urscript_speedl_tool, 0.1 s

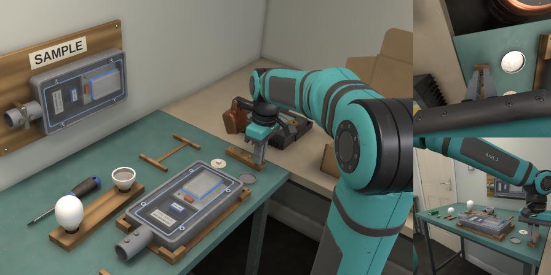R 180 719 995, 0 100 0, -57 0 -82, 8. Camera 751, 3 55 83, 100 -5 0

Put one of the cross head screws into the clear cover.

speedl(in_tool([0.004, 0.011, -0.082, -0.01, -0.03, -0.13]), a=5)
rq_move(255)
